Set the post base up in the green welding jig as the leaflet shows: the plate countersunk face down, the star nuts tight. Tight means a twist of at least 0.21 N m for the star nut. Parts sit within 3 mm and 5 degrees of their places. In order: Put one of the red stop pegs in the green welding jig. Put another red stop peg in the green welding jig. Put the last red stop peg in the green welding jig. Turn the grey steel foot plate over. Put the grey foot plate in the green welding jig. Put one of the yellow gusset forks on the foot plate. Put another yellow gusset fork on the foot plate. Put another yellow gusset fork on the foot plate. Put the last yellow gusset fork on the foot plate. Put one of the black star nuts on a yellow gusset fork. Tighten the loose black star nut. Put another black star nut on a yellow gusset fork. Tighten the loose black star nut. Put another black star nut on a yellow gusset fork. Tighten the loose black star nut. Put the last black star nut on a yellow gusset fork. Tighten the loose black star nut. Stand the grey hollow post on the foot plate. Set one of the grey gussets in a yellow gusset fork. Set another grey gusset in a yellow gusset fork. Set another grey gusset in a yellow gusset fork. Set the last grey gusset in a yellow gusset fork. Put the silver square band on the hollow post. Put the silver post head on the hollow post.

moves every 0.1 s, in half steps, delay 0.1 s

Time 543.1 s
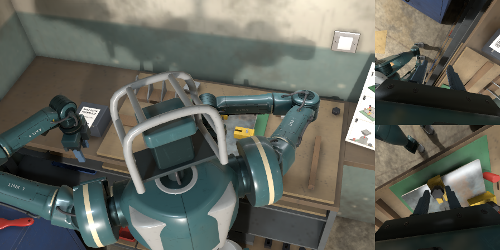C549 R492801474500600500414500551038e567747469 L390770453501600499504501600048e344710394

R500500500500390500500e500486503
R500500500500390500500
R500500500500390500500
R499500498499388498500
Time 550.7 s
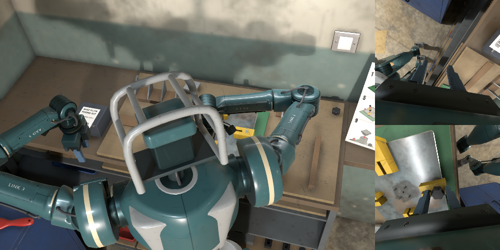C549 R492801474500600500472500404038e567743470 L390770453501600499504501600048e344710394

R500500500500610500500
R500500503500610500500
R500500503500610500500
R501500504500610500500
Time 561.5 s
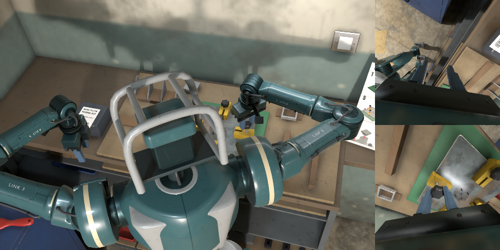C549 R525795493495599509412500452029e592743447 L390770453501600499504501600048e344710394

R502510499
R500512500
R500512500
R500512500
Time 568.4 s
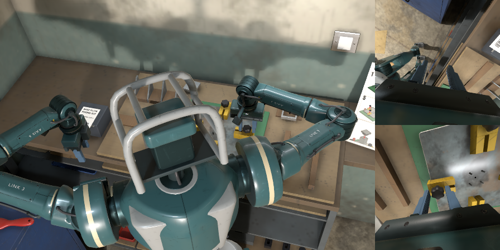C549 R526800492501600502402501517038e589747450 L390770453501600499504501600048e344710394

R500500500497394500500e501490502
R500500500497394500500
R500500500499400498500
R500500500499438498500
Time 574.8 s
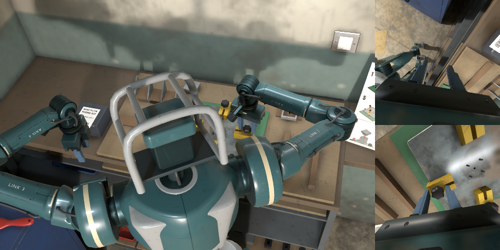C549 R526801492500600500409500542038e588748450 L390770453501600499504501600048e344710394

R500500500499388498500e500492503
R500500500499390498500
R500500500500390500500
R500500500500396500500
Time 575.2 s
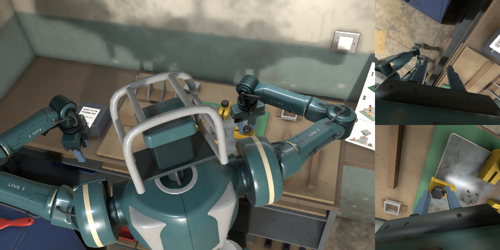C549 R526801492501600500404501471038e588746450 L390770453501600499504501600048e344710394

R500500500500434500500
hold
hold
R500500500500500500500
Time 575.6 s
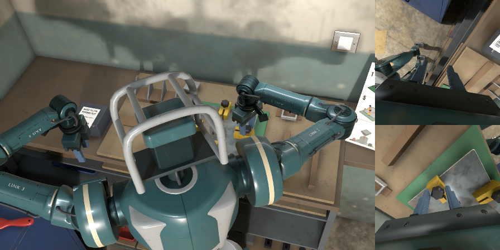C549 R526801492501600500430501429038e589746450 L390770453501600499504501600048e344710394

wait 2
R500500500500546500481
R500500500500592500500
R500500500500610500500
R501500502500610500500
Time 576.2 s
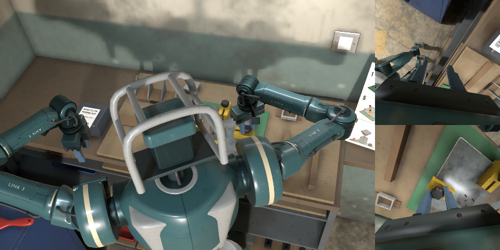C549 R526801492501600500406501465030e588747450 L390770453501600499504501600048e344710394

R501500502500612500500
R501500502500612500500e502498499
R501500502500610500500
R501500502500610500500
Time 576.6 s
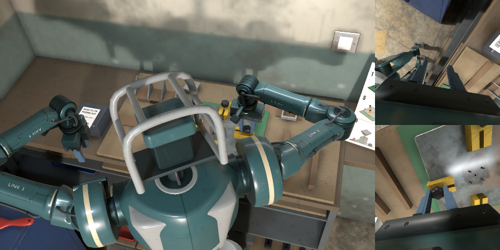C549 R526801492500600500411501545029e588747450 L390770453501600499504501600048e344710394

R503500500500612500500
R503500500502612499500
R503500500502612499500
R503500500501612502500
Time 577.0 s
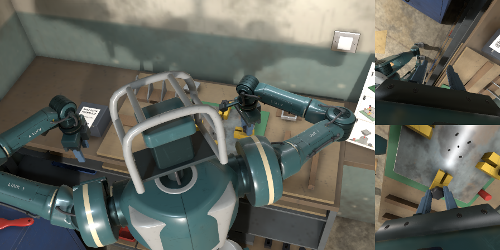C549 R526801492500600500472500596029e588748450 L390770453501600499504501600048e344710394

R503500500502612499500
R503500500502610499500e502500499
R502500499502612499500
R502500499502612499500
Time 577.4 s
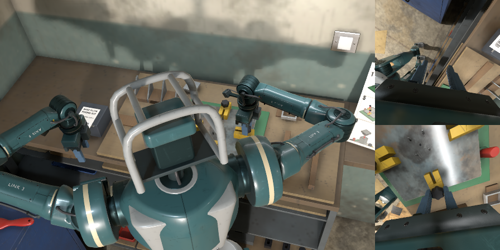C549 R526801492500600500542500591029e588749450 L390770453501600499504501600048e344710394

R502500499502610499500
R502500499502610499500
R502500499502612499500
R502500499502612499500e502500499
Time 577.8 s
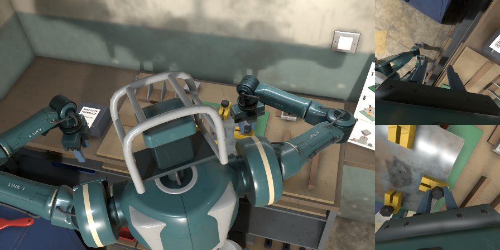C549 R526801492500600500595500530029e588750450 L390770453501600499504501600048e344710394

R502500499500610500500
R502500499500610500500
R502500499500610500500
R500500500500612500500
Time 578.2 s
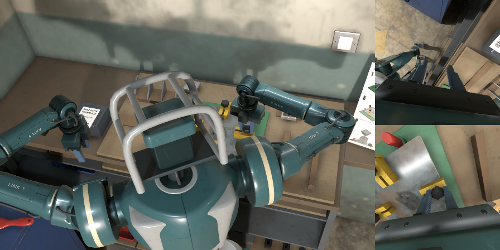C549 R526801492500600501581500442029e588751449 L390770453501600499504501600048e344710394

R500500500500612500500
R500500500500610500500
R500500500500610500500
R500500500500604500500e500502500
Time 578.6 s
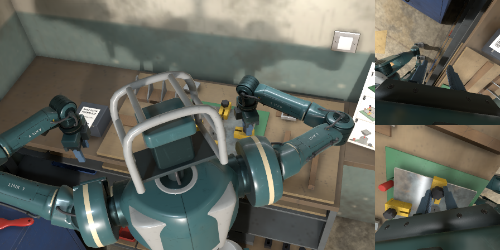C549 R526801492501600500512500401029e588752450 L390770453501600499504501600048e344710394

R500500500500566500500
hold
R500500500500504500500
hold
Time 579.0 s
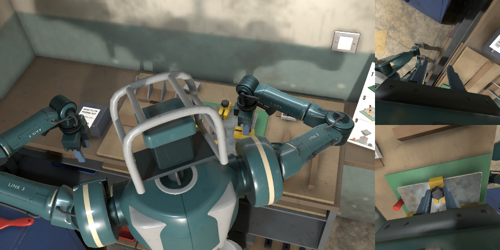C549 R526801492501600500473500404029e587752450 L390770453501600499504501600048e344710394

hold
R500500500500454500515
R500500500500408500509
R500500500500390500500
R500500500500390500500
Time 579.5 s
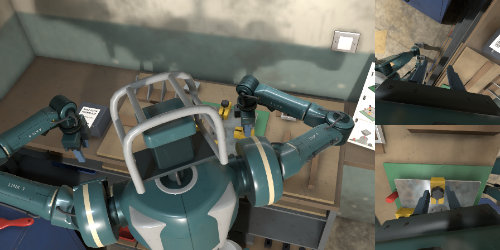C549 R526801492501600500495500400039e588752450 L390770453501600499504501600048e344710394

R500500500500388500500
R500500500500388500500
R500500500500390500500
R500500500500390500500e501490502
